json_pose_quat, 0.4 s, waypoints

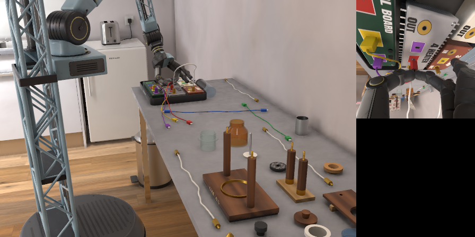R 584 151 89, 13 -56 -82, 99 -1 16, 0, tips 0 -12 159, 30 95 176, 0 6 161, -30 95 176. Base. Camera -250 -1659 599, 41 85 -33, 90 -44 -3
{"arm": {"position": [0.584, 0.151, 0.089], "rotation": [0.260, 0.694, 0.654, -0.155], "gripper": 0.000, "thumb": [0.000, -0.012, 0.159], "index": [0.030, 0.095, 0.176], "middle": [0.000, 0.006, 0.161], "ring": [-0.030, 0.095, 0.176]}, "base": [0.000, 0.000, 0.000]}

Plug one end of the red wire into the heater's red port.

{"arm": {"position": [0.587, 0.155, 0.089], "rotation": [0.234, 0.697, 0.664, -0.134], "thumb": [0.000, -0.004, 0.154], "index": [0.030, 0.094, 0.177], "middle": [0.000, -0.007, 0.153]}}
